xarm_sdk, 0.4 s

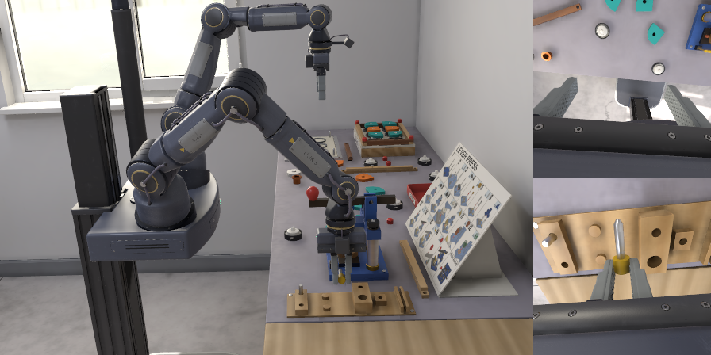R 509 -330 75, 0 -12 -99, 100 -1 0, 18. L 496 218 411, 0 0 -100, 0 -100 0, 110. Base. Camera 408 -1522 772, -5 94 -34, 100 4 -5
right.set_servo_cartesian([509.5, -329.9, 75.3, 180.0, 7.1, 89.7])
right.set_gripper_position(139)
left.set_servo_cartesian([496.4, 218.2, 411.3, -180.0, 0.1, 0.0])
left.set_gripper_position(850)
base.move(0.0, 0.0, 0.0)

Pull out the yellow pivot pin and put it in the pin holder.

right.set_servo_cartesian([503.8, -337.0, 50.2, 180.1, 7.6, 89.7])
right.set_gripper_position(0)
left.set_servo_cartesian([496.5, 218.2, 411.1, -180.0, 0.0, 0.0])
